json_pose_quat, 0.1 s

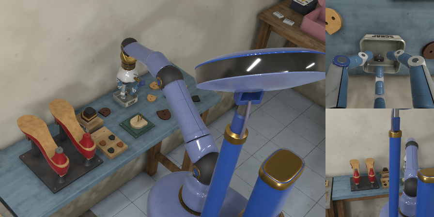R 652 -200 39, 0 0 -100, 52 85 0, 32, tips 0 -24 146, 20 12 146, -21 12 147. Base. Camera -392 917 1373, 44 -59 -68, -73 -67 12
{"arm": {"position": [0.652, -0.200, 0.039], "rotation": [0.002, 0.272, 0.962, -0.001], "gripper": 0.032, "thumb": [0.000, -0.024, 0.146], "index": [0.020, 0.012, 0.146], "middle": [-0.021, 0.012, 0.147]}, "base": [0.000, 0.000, 0.000]}

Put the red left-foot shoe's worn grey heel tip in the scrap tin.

{"arm": {"position": [0.651, -0.198, 0.063], "gripper": 0.043, "thumb": [0.000, -0.030, 0.146], "index": [0.026, 0.015, 0.146], "middle": [-0.026, 0.015, 0.146]}, "base": [0.000, 0.000, 0.001]}
